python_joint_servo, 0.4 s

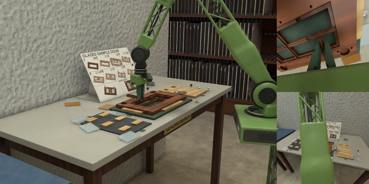R joints -1 30 126 0 24 30, 676 8 36, 0 0 -100, 49 87 0, 13. Torso joints 558. Base. Camera 364 1616 497, 19 -95 -25, -98 -20 0
arm.servo_j([-0.014, 0.527, 2.198, -0.006, 0.418, 0.530])
arm.gripper.move(0.013)
torso.move(0.558)
base.move(0.000, 0.000, 0.000)

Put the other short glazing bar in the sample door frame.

arm.servo_j([-0.002, 0.484, 2.318, -0.005, 0.335, 0.439])
arm.gripper.move(0.009)
